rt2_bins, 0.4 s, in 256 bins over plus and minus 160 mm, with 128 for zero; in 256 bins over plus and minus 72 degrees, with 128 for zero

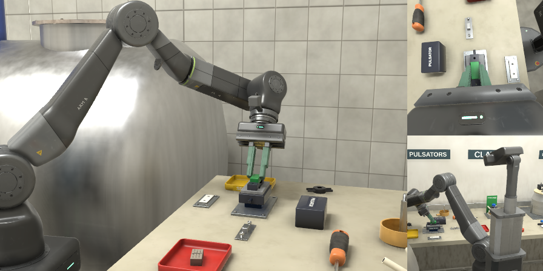R 586 181 82, -7 -55 -83, -99 14 0, 19. Camera 661 -903 367, -18 97 -18, 98 18 0

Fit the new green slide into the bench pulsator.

0 128 128 121 128 128 128 255
